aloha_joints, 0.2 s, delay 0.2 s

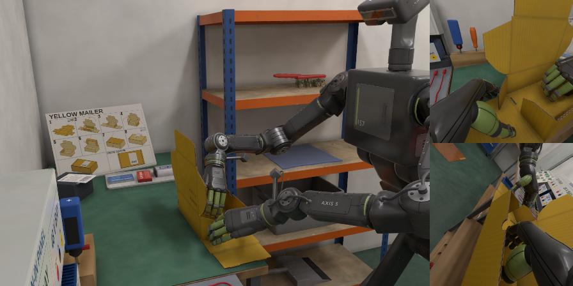R joints 38 32 -33 83 72 -71 -68, 536 -166 19, 25 1 -97, 9 100 3, 47, tips 15 16 124, 21 77 125, 4 78 125, -12 78 122, -28 80 109. L joints 58 38 -85 96 22 -27 95, 540 20 40, 9 -63 -77, -98 7 -16, 77, tips 15 -7 127, 21 -98 126, 4 -100 125, -12 -99 122, -28 -99 105. Torso joints 456. Base. Camera 820 932 556, -25 -93 -27, -96 26 -3
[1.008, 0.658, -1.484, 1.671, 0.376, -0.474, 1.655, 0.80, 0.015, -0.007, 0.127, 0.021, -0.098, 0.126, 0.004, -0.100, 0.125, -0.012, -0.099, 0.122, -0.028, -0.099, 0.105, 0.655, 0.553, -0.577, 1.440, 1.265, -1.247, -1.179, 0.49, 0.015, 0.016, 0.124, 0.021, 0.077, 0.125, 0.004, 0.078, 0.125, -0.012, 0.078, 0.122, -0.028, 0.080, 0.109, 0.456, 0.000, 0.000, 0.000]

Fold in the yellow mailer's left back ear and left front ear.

[0.901, 0.620, -1.386, 1.718, 0.193, -0.625, 1.727, 0.55, 0.015, -0.005, 0.125, 0.021, -0.091, 0.126, 0.004, -0.087, 0.125, -0.012, -0.088, 0.122, -0.028, -0.089, 0.109, 0.647, 0.546, -0.575, 1.412, 1.278, -1.237, -1.209, 0.47, 0.015, 0.018, 0.125, 0.021, 0.078, 0.125, 0.004, 0.079, 0.125, -0.012, 0.078, 0.122, -0.028, 0.080, 0.109, 0.456, 0.000, 0.000, 0.000]
